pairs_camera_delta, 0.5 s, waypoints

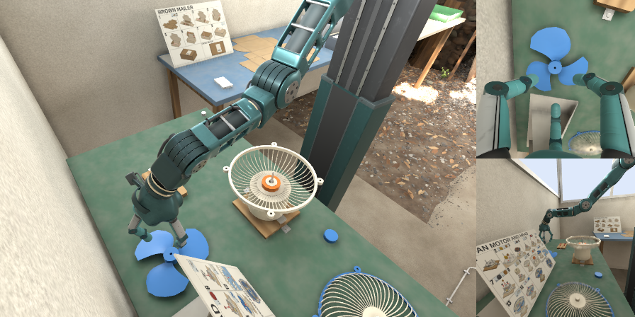R -169 172 620, -4 73 69, 94 -21 28, 65, tips 0 -41 152, 36 21 153, -35 20 153. Base. Camera 1479, 5 -72 -69

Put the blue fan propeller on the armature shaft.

position x=-5 y=+67 z=+63 rotation rx=-0.1 ry=-0.1 rz=+0.1 grip=-1 thumb thumb_x=+0 thumb_y=+0 thumb_z=+0 index index_x=+1 index_y=+1 index_z=+0 middle middle_x=+0 middle_y=+0 middle_z=+0 | base forward=+0 left=+0 turn_left=+0.0
